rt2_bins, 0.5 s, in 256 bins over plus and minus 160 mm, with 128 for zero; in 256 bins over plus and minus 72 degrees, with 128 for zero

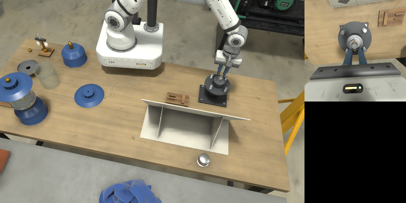R 237 515 168, 0 0 -100, -15 -99 0, 18. Base. Camera 988 190 989, -56 0 -83, -6 100 4

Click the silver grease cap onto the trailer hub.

0 136 120 176 127 122 80 123 128 128 128
